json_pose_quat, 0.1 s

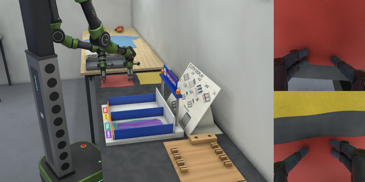R 533 -45 17, 0 -1 -100, -50 -86 1, 47, tips 0 -33 145, 12 32 147, -12 31 147. L 356 59 17, 1 1 -100, -50 -87 -1, 47, tips 0 33 145, 12 -32 147, -12 -31 147. Base. Camera -651 -1666 795, 56 72 -41, 79 -62 -2
{"right": {"position": [0.533, -0.045, 0.017], "rotation": [0.005, 0.966, -0.260, 0.000], "gripper": 0.047, "thumb": [0.000, -0.033, 0.145], "index": [0.012, 0.032, 0.147], "middle": [-0.012, 0.031, 0.147]}, "left": {"position": [0.356, 0.059, 0.017], "rotation": [0.005, -0.966, 0.259, -0.002], "gripper": 0.047, "thumb": [0.000, 0.033, 0.145], "index": [0.012, -0.032, 0.147], "middle": [-0.012, -0.031, 0.147]}, "base": [0.000, 0.000, 0.000]}

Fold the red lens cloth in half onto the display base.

{"right": {"position": [0.533, -0.045, 0.016], "rotation": [0.005, 0.966, -0.260, -0.002], "gripper": 0.046, "thumb": [0.000, -0.030, 0.145], "index": [0.012, 0.029, 0.147], "middle": [-0.012, 0.029, 0.147]}, "left": {"position": [0.356, 0.059, 0.016], "rotation": [0.006, -0.966, 0.259, -0.002], "gripper": 0.046, "thumb": [0.000, 0.031, 0.145], "index": [0.012, -0.029, 0.147], "middle": [-0.012, -0.029, 0.147]}}
